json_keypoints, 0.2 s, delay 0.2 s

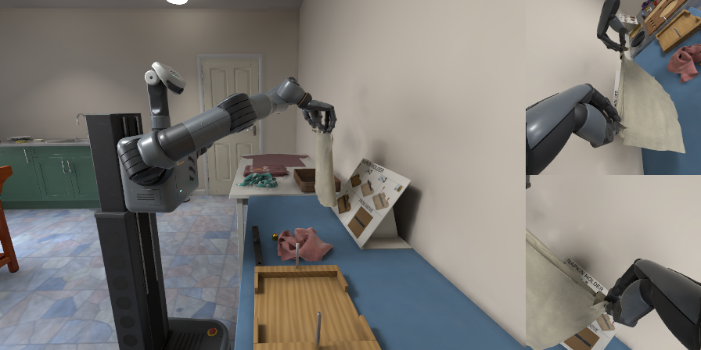R 656 188 425, 32 2 -95, 93 17 32, 0, tips 15 34 122, 23 45 123, 6 45 124, -13 48 121. L 637 456 424, 32 3 -95, -49 86 -14, 0, tips 18 -43 120, 24 -56 123, 6 -43 122, -13 -48 121. Base. Camera 460 -875 502, -6 97 -25, 100 6 0
{"right": {"points": [617.0, 185.8, 538.8, 646.6, 186.8, 422.1, 665.2, 190.2, 428.5], "thumb": [15.1, 34.1, 121.6], "index": [23.3, 44.8, 123.0], "middle": [5.6, 45.4, 123.6], "ring": [-12.6, 47.6, 121.3]}, "left": {"points": [598.5, 453.3, 537.4, 632.3, 465.0, 422.4, 642.1, 447.8, 425.3], "thumb": [17.6, -43.0, 120.0], "index": [24.3, -55.8, 123.3], "middle": [5.6, -43.1, 122.4], "ring": [-12.6, -47.7, 121.1]}, "base": [0.0, 0.0, 0.000]}

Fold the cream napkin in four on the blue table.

{"right": {"points": [621.6, 188.1, 534.2, 651.2, 189.5, 417.5, 669.9, 192.5, 424.0], "thumb": [20.0, 59.1, 111.3], "index": [22.3, 29.3, 115.4], "middle": [5.6, 38.0, 119.2], "ring": [-12.2, 48.5, 121.3]}, "left": {"points": [602.7, 456.5, 532.6, 636.8, 468.1, 417.7, 646.9, 451.1, 420.7], "thumb": [20.2, -61.7, 110.6], "index": [23.2, -42.2, 117.7], "middle": [5.6, -37.8, 119.0], "ring": [-13.1, -47.5, 121.0]}}
